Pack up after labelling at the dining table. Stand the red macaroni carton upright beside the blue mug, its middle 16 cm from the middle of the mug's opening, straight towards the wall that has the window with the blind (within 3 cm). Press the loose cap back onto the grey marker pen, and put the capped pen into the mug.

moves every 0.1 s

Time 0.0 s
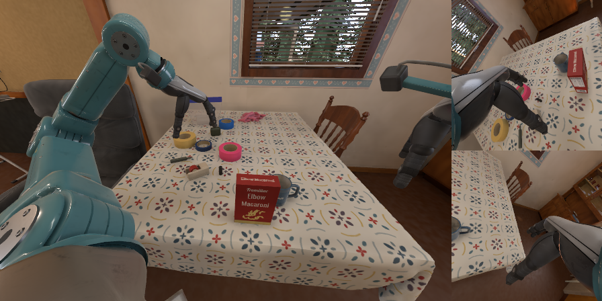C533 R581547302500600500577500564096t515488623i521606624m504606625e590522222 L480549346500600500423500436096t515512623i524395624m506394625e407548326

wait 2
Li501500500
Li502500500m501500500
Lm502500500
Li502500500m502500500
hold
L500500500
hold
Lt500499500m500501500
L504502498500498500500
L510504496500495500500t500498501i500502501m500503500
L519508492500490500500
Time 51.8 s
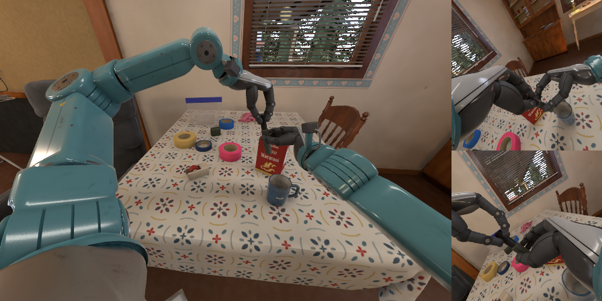C533 R532552349428526565566496575021t516527624i522562625m505564626e581558236 L527539351528596493417520448006t515465624i523447624m505442624e425521333

Rt499492500
Rt500498500
Rt500502500
hold
R503498497
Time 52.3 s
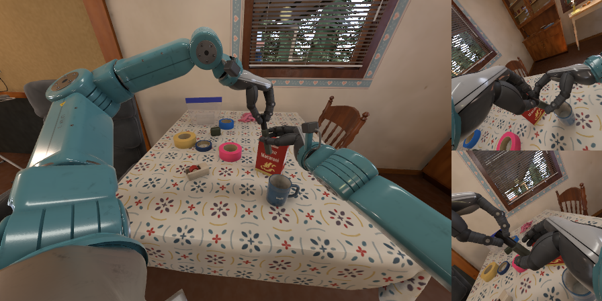C533 R532552349428526565566496575037t515521624i522572626m505573626e581558236 L527539351528596493417520448006t515465624i523447624m505442624e425521333

R509496491e512491492 Lt501475490i498507498
R518494483e521490484
R525493475e527495477
R528494467 L503503499501501501500
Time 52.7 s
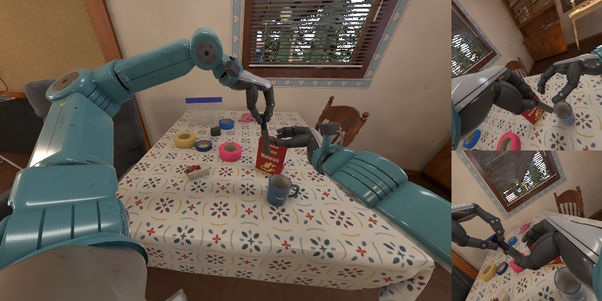C533 R537550344428526565566495575036t515521624i522572626m505573626e588556230 L527539351528596493417520448006t515465624i523446625m505442624e425522333

R529496459 L509508498502501503500
R528498453 L516515496503501505500
R527501452 L524522494504502507500
R526502452 L530529493506503509500
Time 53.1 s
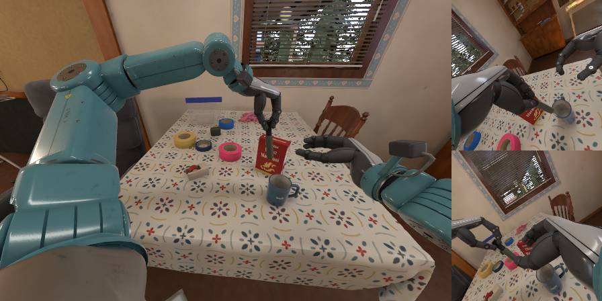C533 R551553325429526566567495574036t515521624i522572626m505573626e601562213 L533549350521598496414516452006t515465624i523446625m505442624e431520335

R525502451 L534533492507503510500
R525502451 L533533491507503509500
R525502451e515491444 L529530492506503508500
R524501454 L521525495504502506500
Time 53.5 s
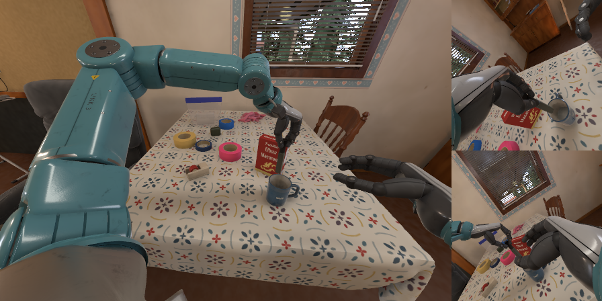C533 R561554304429526566567495574036t515521624i522572626m505573626e608561190 L546563347507600505410508457006t515465624i523446625m505442624e448511335

R522501459 L512519497502501503500
R517501467 L504512499501501501500i498509496
R512501477 L500506500
R507500486
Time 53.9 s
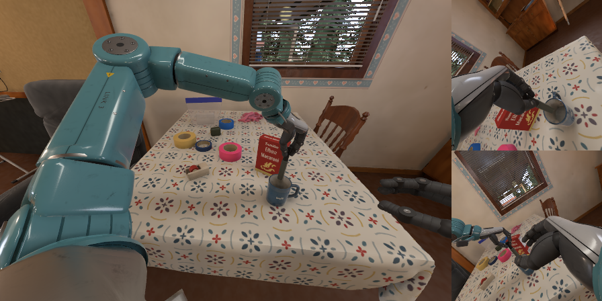C533 R569550290429526565566495575036t515521624i522572626m505573626e610554173 L548565346504600507410506458006t515465624i523446625m505442624e452507335

R503500494
hold
hold
L501509501498500501500
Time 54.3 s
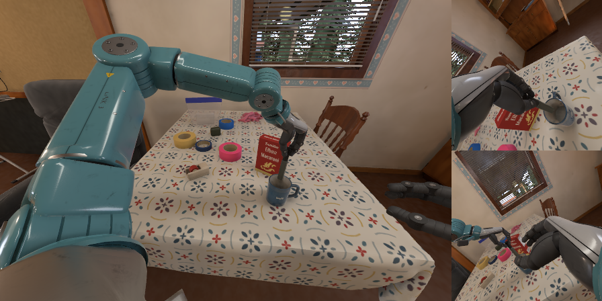C533 R570550288428526565566496575036t515521624i522572626m505573626e610553171 L548565346504600507410506458006t514465624i522446625m505442624e452507335

L501519501496500501500
L501531502495500501500
L501538502495500501500e507517509
L500540501
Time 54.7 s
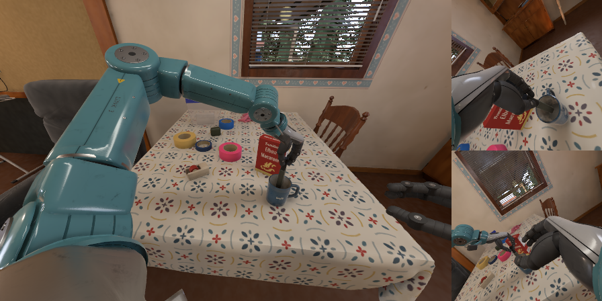C533 R570550288428526565566495575036t515521624i522572626m505573626e610553171 L549576346502600500409502458006t514465624i522446625m505442624e455512337

L500536500
L500527499
L500519500
L499513500
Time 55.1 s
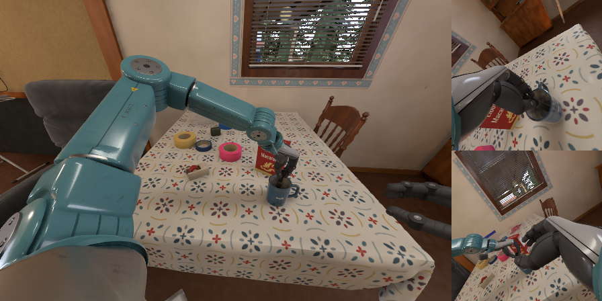C533 R570550288428526565566496575036t515521624i522572626m505573626e610553171 L549588346502600499409501458006t514465624i522446625m505442624e457516339

L500509500
L500506500
hold
hold
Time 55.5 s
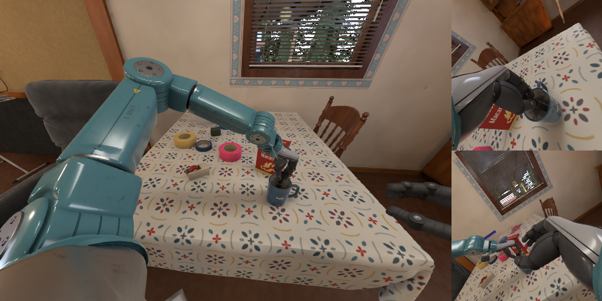C533 R570550288428526565566495575036t515521624i522572626m505573626e610553171 L549590346503600500409502458006t514465624i522446624m505442624e458517340

L500500501500500500500
hold
hold
hold
L500502500
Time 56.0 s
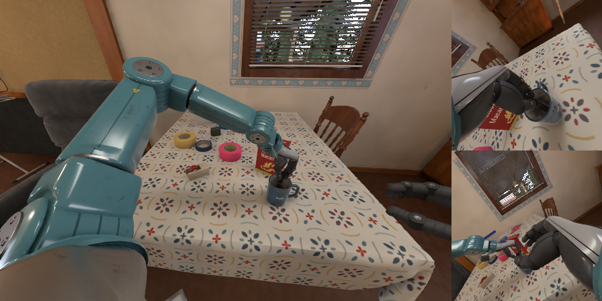C533 R570550288428526565566495575036t515521624i522572626m505573626e610553171 L549589346503600500409502458006t514465624i522446624m505442624e457516339

L500500500t500475490i499508497m500514493
hold
hold
hold
Lt500484495i499505498m501510496
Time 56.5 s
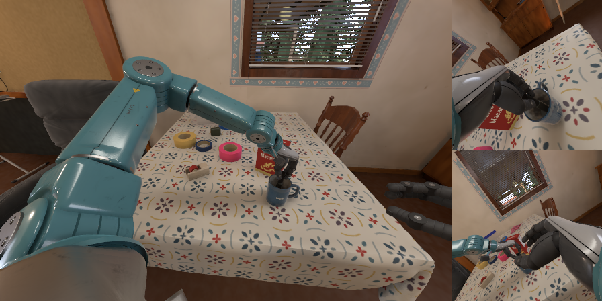C533 R570550288428526565566495575036t515521624i522572626m505573626e610553171 L549589346503600500409502458006t514465624i523446625m505442625e457516339

Lt500496499i500501499m500503499
Lt500501500i500499500m500499500
Lt500501500i500498500
Lt500501499i500498500m500498499
Lt500502500i500497500m500498500
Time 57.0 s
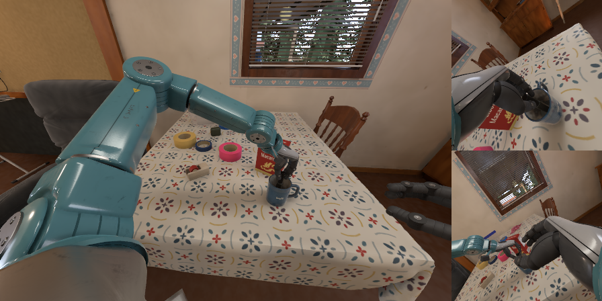C533 R570550288428526565566495575036t515521624i522572626m505573626e610553171 L549589346503600500409502458011t514468624i523444625m505440625e457516339

Lt501506500i500490501m500493500
Lt501512500i500483500m501485500
Lt501513500i500483500m501486500
Li500489500m501492500
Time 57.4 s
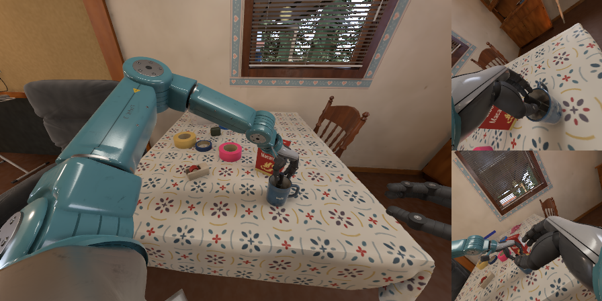C533 R570550288428526565566495575036t515521624i522572626m505573626e610553171 L549589346503600500409502458034t515477624i524429625m505427625e457516339

hold
hold
L500498500
L499493500500500501500
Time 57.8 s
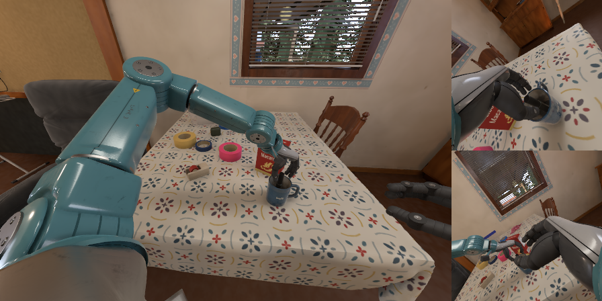C533 R570550288428526565566495575036t515521624i522572626m505573626e610553171 L549589346503600500409502458042t515482624i524425625m506425625e457516339

L498485500
L498471500
L494461501
L483457502
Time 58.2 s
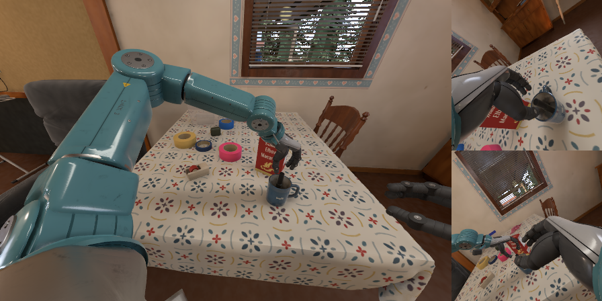C533 R570550288428526565566495575036t515521624i522572626m505573626e610553171 L548578346502600500409502458042t515482624i524425625m506425625e454512337

L472461503
L467467503
L469474503
L477482502
